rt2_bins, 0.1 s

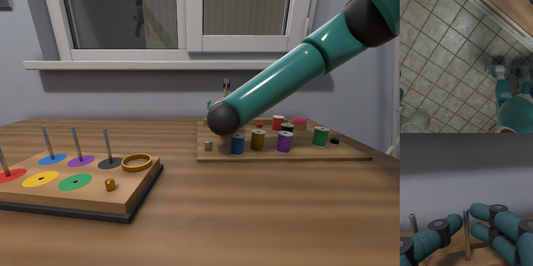R 618 -452 81, 74 -67 -5, -67 -74 1, 7, tips 0 -12 144, 12 11 146, -12 11 146. L 369 379 480, 0 0 -100, 0 -100 0, 126, tips 0 75 145, 12 -74 147, -12 -74 147. Base. Head -34 20. Camera 173 -52 193, 78 -53 -34, -56 -83 0

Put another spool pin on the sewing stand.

0 128 128 128 128 128 128 231 128 127 128 128 129 128 128 129 128 128 128 128 128 128 128 0 128 128 128 128 128 128 128 128 128 128 128 128 128 128
